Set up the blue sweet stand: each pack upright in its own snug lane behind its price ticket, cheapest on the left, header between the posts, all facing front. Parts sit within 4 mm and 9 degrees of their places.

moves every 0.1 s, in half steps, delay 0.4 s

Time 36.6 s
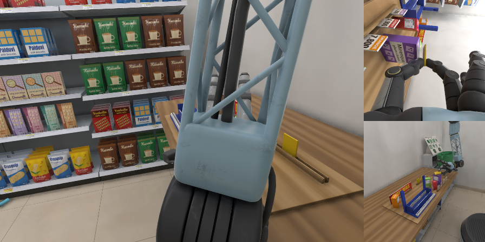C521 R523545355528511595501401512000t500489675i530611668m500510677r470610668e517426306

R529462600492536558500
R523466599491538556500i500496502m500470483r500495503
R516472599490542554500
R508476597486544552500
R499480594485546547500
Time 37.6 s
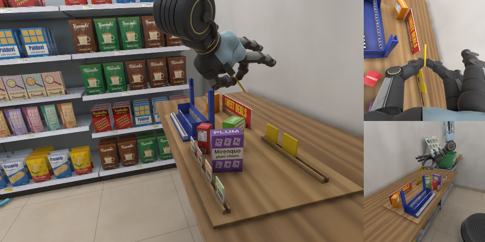C521 R535525400550557566580441490000t500489675i530597676m500510677r470595676e515374333

R470500564492544524500
R467502559492544522500
R463506557493546519500
R459508555496546517500
R455510553498546516500
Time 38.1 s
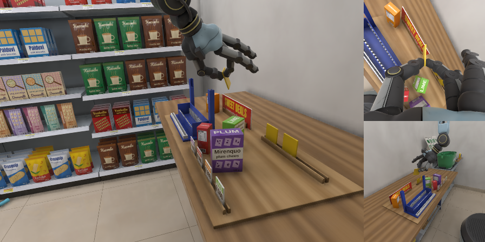C521 R529524419552575541584464460000t500489675i530597676m500510677r470595676e505362357

R448516552498550516500
R439522553503554515500
R430532554504556514500
R427540549508558512500
R432548542508550509500
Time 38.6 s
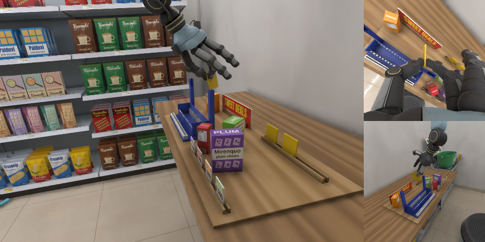C521 R518526433550585518566477429000t500489675i530597676m500510677r470595676e490358381

R444556531509540506500
R462556522508526505500
R480552510506514501500
R492538503
hold
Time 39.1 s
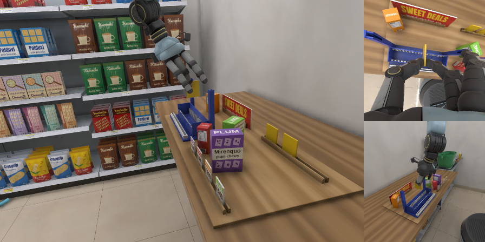C521 R500536446544590501527488405000t500489675i530597676m500510677r470595676e481367397

hold
hold
hold
R506510501503500501500
R509520503504498500500
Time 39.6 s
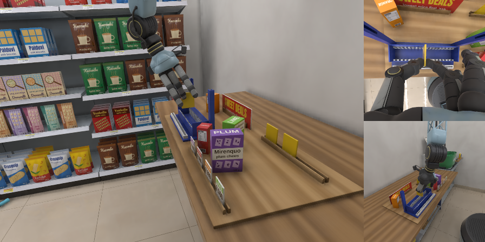C521 R496546448544590500518491402000t500489675i530597676m500510677r470595676e480378402

R508526502
R504524502
R503526501
R502530499
R502532499
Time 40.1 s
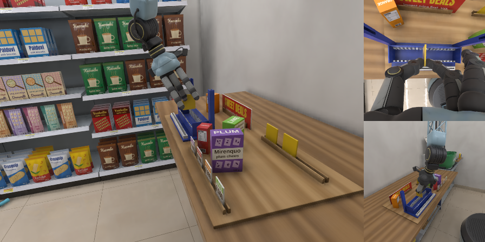C521 R497548448544590502519493402000t500489675i530597676m500510677r470595676e481380401

R501530502
R499530498
R500530500
R500528500
R499524498
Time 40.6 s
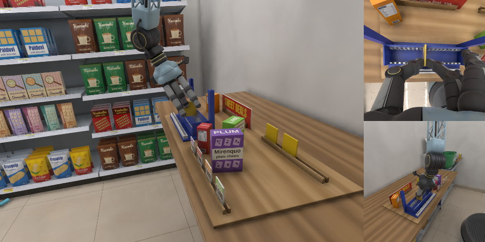C521 R498556449544590502519493402000t500489675i530597676m500510677r470595676e481387403

R500512500
hold
hold
R499506498t500509497i500499500m500484493
R499502498t500499500i500501500m500499500
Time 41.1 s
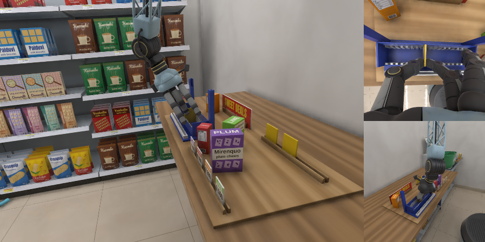C521 R497562449544590502519493402000t500489674i530597676m500510677r470595676e481394404

Ri500501500m500501500
hold
Rt500500499i500499500
Rt500499500m500500499
Rt500497500m500501500
Rm500501500
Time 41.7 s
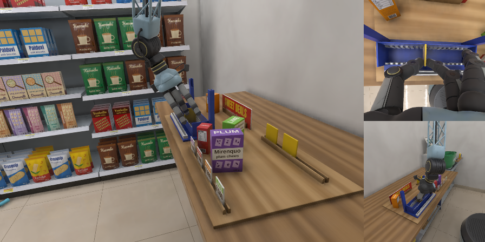C521 R497562449544590502520493402001t500488675i530598676m500512678r470595676e481394404

hold
R500496500i500509495m500501500r500510495
R502474499t500499500i500517490m500502500r500519490
R502450496t500498501i500519489r500520489
R504428481504496495500i500516489r500517487
R503424457507492488500i500512491r500511491
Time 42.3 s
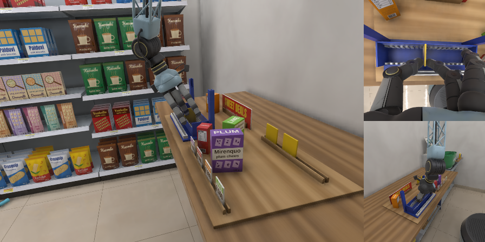C521 R497562449544590502520493402005t500485675i530597676m500513678r470595676e481394404

R507436434508488483500i500508493r500510492e492432491
R511454417510484479500r500507494e498454489
R516470406512480474500r500504496
R520480402513476472500r500502498
R529488401513472472500i500501499
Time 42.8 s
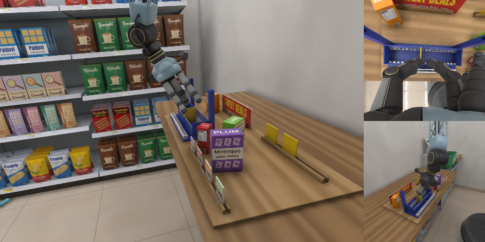C521 R498549445547588506522495403008t500483676i530620661m500515678r470617664e482381400

R540492403510466472500
R551496410509462470500
R567502419509456473500
R579508427508454476500e546550446
R590512440508452478500e542546447
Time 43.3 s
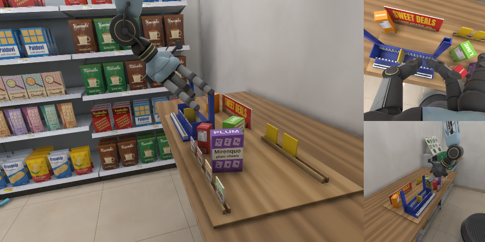C521 R503541422561575525540498408008t500483676i530624657m500515678r470624657e488377393

R593514452505450482500e535538454
R594516458503448486500e527532464
R594516465501446490500e524536463
R590520470501446494500e527536457
R591520475500448500500e525538458
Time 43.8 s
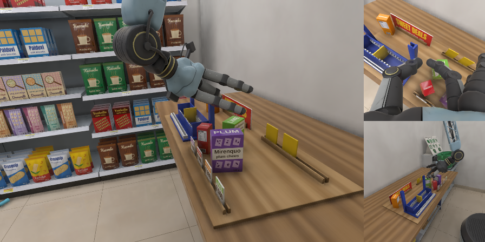C521 R520541403561558554571491430009t500483676i530625657m500515678r470624657e499388380

R588522481499450503500
R582526487499452506500
R571526492497456507500
R562524496497464507500
R549522502499472506500
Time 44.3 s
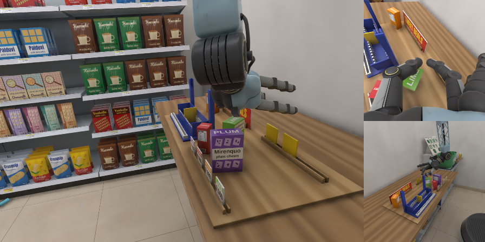C521 R543545395533554578594487470009t500483676i530625657m500515678r470624657e506397370

R540522503499480506500
R530524502499486503500
R518524503499490503500
R508516502
hold
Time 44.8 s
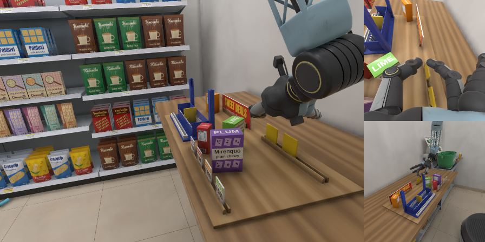C521 R560552393499556583600492506009t500483676i530625657m500515678r470624657e510413361

hold
hold
R499512498t500498500m500502500
R496524498t500495500m500505500
R496530498t500495500
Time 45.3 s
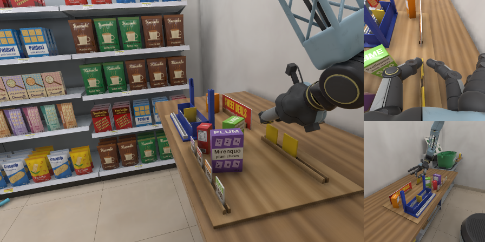C521 R565556394491556582599495515009t500483676i530625657m500515678r470624657e510422357

R500528500
R500526500
R500518500
R500510500
hold
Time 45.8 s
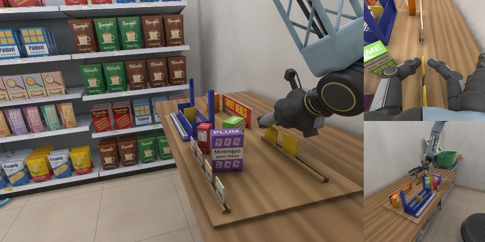C521 R564560393491556582599495514016t500480676i530625657m500519678r470624657e509425356

hold
hold
Rt500503500m500497500
Rt500505500m500496500
Rm500496500
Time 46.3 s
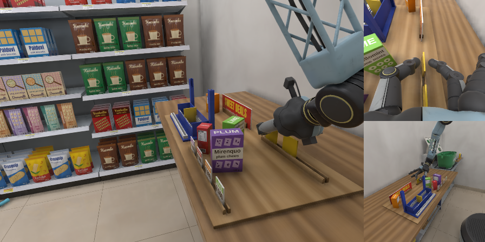C521 R564564393491556582599495514019t500478676i530625657m500520678r470624657e509430355

Rt500505500m500496500
Rt500505500m500496500
Rt500505500m500496500
Rt500505500m500496500
Rt500505500m500496500
Rt500501500m500499500
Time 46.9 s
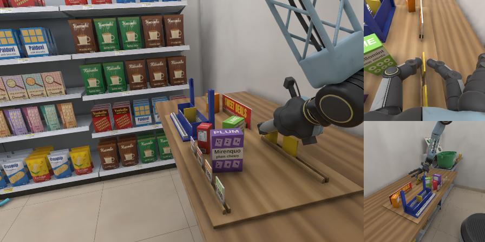C521 R564564393491556582599495514008t500483676i530625657m500515678r470624657e509429355

Rt500507497i500497503m500488495r500497503
Rt500514493i500493506m500477488r500493506
Rt500519490i500493506m500470483r500493506
R500490500i500492506r500492506
R500472500t500519490i500492506m500471484r500492506
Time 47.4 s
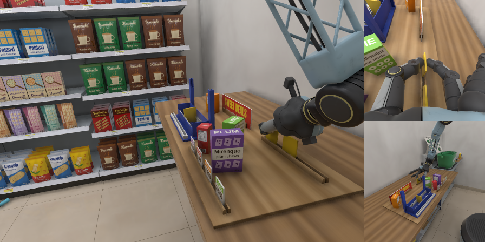C521 R564564393491556582599495514001t500488676i530625657m500512678r470625657e509429355

R497450502i500492506r500492506
R493432504500504500500i500492505r500492505
R486422511500512500500i500492505r500492505
R477418520500520500500i500492505r500493504e492392543
R464420528500528500500i500492505r500492504e486386549
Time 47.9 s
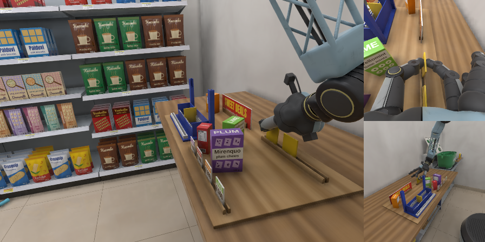C521 R564561393491556582599495514000t500489675i530614666m500510677r470613666e509427356

R455424534500536500500i500493504e479386545
R447430539501542502500r500494503e472388544
R441436541501546502500r500494503e464396547
R437442546500550500500
R434450545500550500500i500498501e465414530
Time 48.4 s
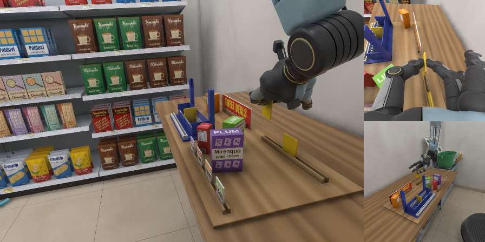C521 R559541398507556583600494496000t500489675i530601674m500510677r470601673e508402365

R434458542500548500500e477424508
R438464537500546500500e484440498
R439470535501544502500e472456523
R437476536501544502500e458470549
R437482538500544500500e445480569
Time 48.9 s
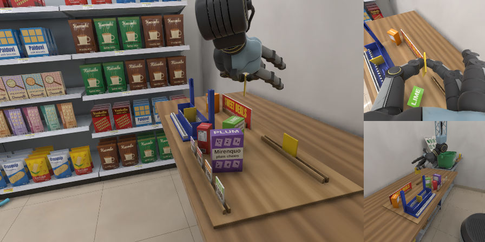C521 R543525409541556572589494454000t500489675i530598675m500510677r470595676e499376376

R439484535499544498500
R440488532499542498500
R438496533500544500500
R435504535500546500500
R432520534499548498500
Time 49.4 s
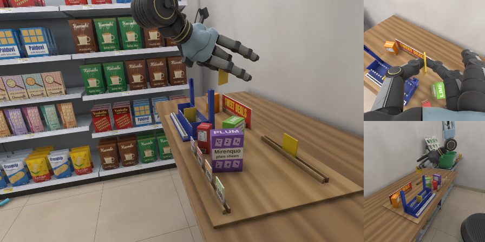C521 R528518418566556551564495423000t500489675i530597676m500510677r470595677e491365384

R433538533499546498500
R448566526500536500500e460574559
R466588517500524500500
R485592507
R497582502
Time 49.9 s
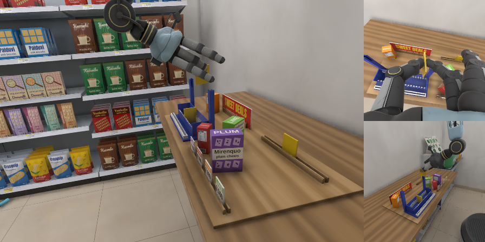C521 R511520425580556521529494404000t500489675i530597676m500510677r470595677e476366401

R500570500
R500558500
R500534500
R502512499500500500500
R501500497
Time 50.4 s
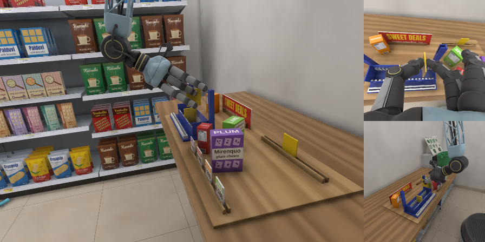C521 R505541428582556509514494401000t500489675i530597676m500510677r470595677e471387412

hold
hold
hold
R503508505497502499500
R505516508496502498500
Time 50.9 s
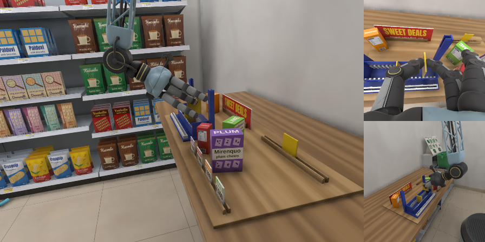C521 R504547428582556509515494401000t500489675i530597676m500510677r470595677e471395413

R504524507
R505528504
R503534501
R503538501
R500538500
R499538498
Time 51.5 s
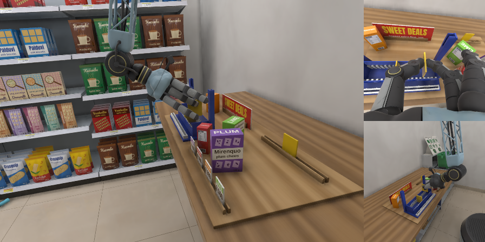C521 R505550429583555507514492401000t500489675i530597676m500510677r470595677e470398413

R500534500
R500530500
R500518500
hold
hold
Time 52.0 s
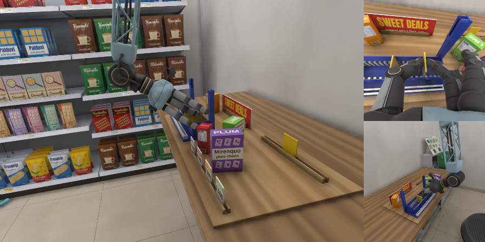C521 R506559429583555507513492401000t500489675i530597676m500510677r470595677e469408414

Rt500514494m500477489
Rt500505498m500492497
Rt500499500m500500501
Rm500501500
R500504500498500501500t500499500
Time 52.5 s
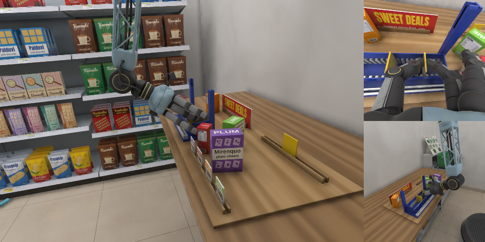C521 R506563429583555507514492401000t500490675i530597676m500510677r470595677e469412414

Rt500499500m500500499
Rt500498499m500501499
hold
Rt500498499
Rt500499500i500502499r500502499
R500494500t500498501i500514492m500501501r500516491
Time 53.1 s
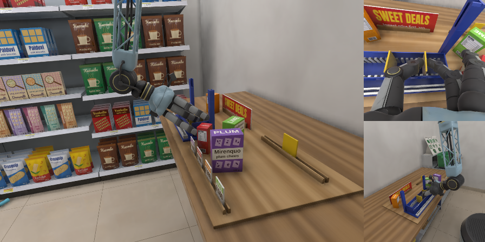C521 R506563429583555507514492401002t500488675i530597676m500513678r470595677e469412414

R502474499t500498501i500520487r500520488
R502450496501500502500t500498501i500520487r500519488
R505428485500506507500t500498501i500514489r500514490
R509420466497512518500i500509493r500510492e532390472
R519432433494524535500r500507494e557374442
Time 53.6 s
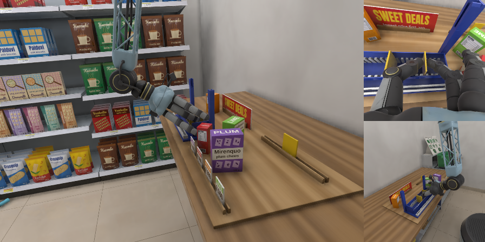C521 R506563429583555507514492401005t500485674i530601674m500514677r470599674e469412414

R525448403490534547500i500503498e582376406
R530462383488542551500r500503498e588392389
R527472380486546552500
R522480386486548545500i500502498
R521484392485552536500
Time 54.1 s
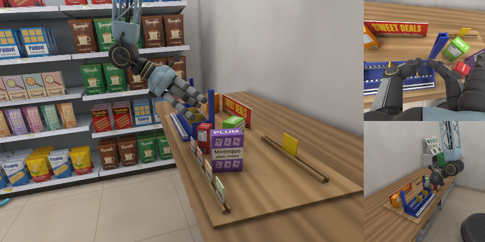C521 R507547422576566499506492401008t500483676i530624658m500515678r470622659e476389407

R518492388484558527500
R518496384482562521500
R514502381486566511500
R511506384491570504500
R507514386497570495500
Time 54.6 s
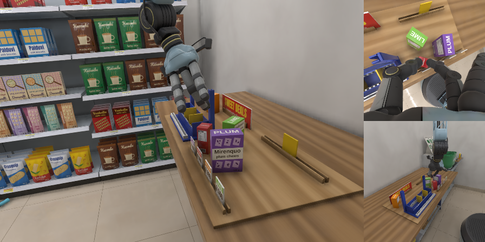C521 R513540392538586468472477407008t500483676i530623659m500515678r470625657e494370382

R505522390502566489500
R502530399508560483500
R497536411512556478500
R495544429512546478500
R497550447511534481500
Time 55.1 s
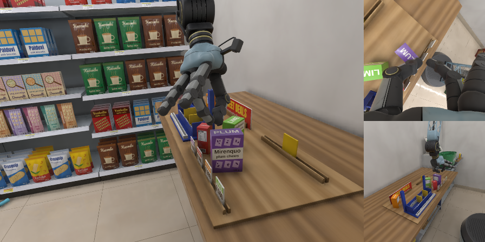C521 R515541362505585448427467440008t500483676i530623659m500515678r470625657e507373360

R497552466509522487500
R498548482505512492500
R498530494502504496500
R499512498
hold
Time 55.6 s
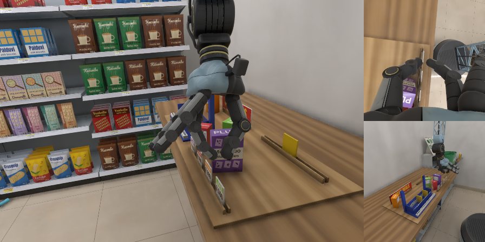C521 R515551341498590455404487477008t500483676i530623659m500515678r470625657e511376349

hold
R499512498t500496500m500503500
R498524497t500495500m500505500
R498532497
R499532498
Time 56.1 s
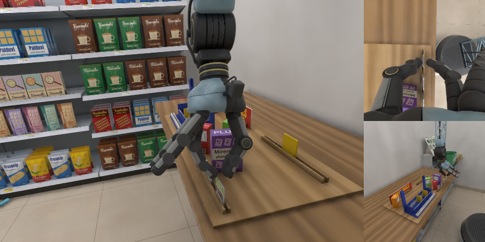C521 R514558338499591458402490482008t500483676i530623659m500515678r470625657e512381350

R500526500
R500520500
R500512500
hold
hold
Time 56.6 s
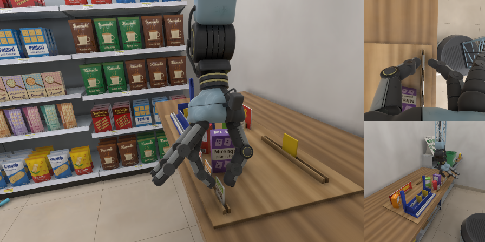C521 R514564338499591458402490482017t500479676i530623659m500519678r470625657e513387351

hold
Rt500503500i500502498m500497500
Rt500505500m500495500
hold
Rt500505500m500495500
Rt500505500m500495500
Rt500505500m500495500
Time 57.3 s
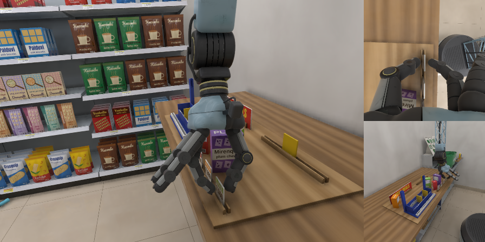C521 R514567338499591458402490482017t500479676i530623659m500519678r470625657e513390351

Rt500505500m500495500
Rt500505500m500495500
R500488500t500503498i500502498m500494497
R500468500t500510495i500499501m500482491r500496503
R499444506t500517491i500495504m500472484r500492506
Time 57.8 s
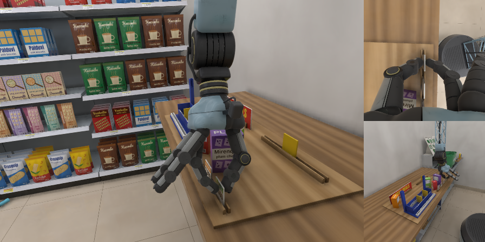C521 R514567338499591458402490482002t500486676i530622659m500512678r470625657e513390351

R497424514t500519490i500492506m500471483r500493506
R492418539t500519490i500491507m500470483r500492506
R482426576i500492506r500492506
R473444606i500492505r500492506
R471460621i500495503r500492505
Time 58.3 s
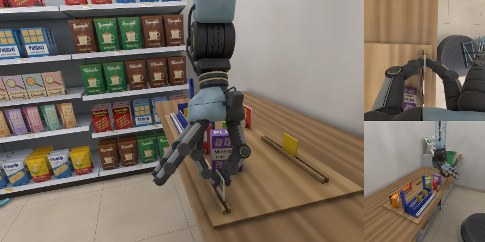C521 R514561338499591458402491482000t500488675i530620661m500509677r470620661e512384351

R470474627i500496502r500492505
R468482628i500494503r500493504
R466488629i500494503r500493504
R465494630i500494503
R465500627i500494503r500496502
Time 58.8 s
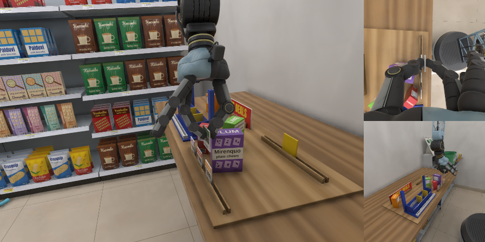C521 R509544358500591458402491481000t500489675i530607670m500509677r470609669e507369357

R465504627
R465504627i500496502r500498501
R464508628
R465512627
R464516625
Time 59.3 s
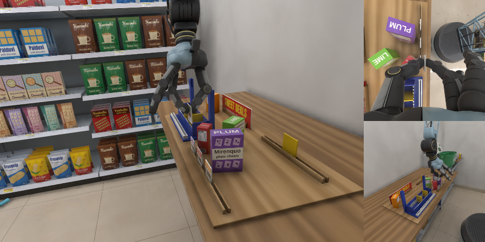C521 R501541392499591458402490482000t500489675i530599674m500509677r470600675e501373373

R464518625
R463522624
R464526621
R466530613
R469534599
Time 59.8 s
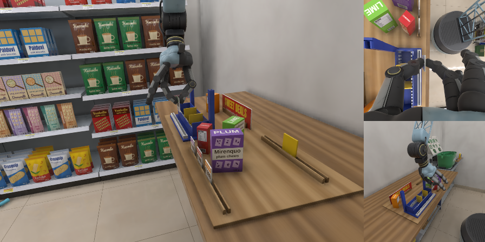C521 R492543425499590457402490482000t500489675i530596676m500509677r470598675e492385390

R474536581
R481538560502500499500
R491542537
R496534517
R499518506
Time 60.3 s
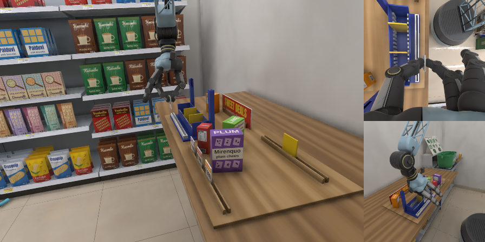C521 R483550455499590457402490482000t500489675i530596676m500509677r470598675e479404405

hold
hold
hold
R513502501
R524506504499500503500
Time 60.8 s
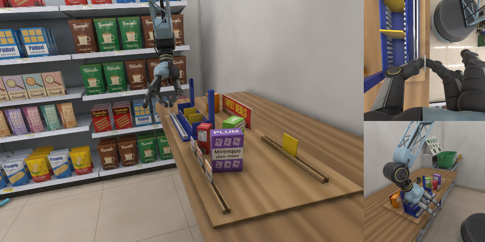C521 R480559465499590457402490482000t500489675i530596676m500509677r470598675e472416411

R527508504500500504500
R524508504
R516508502
R506510501
R500516500
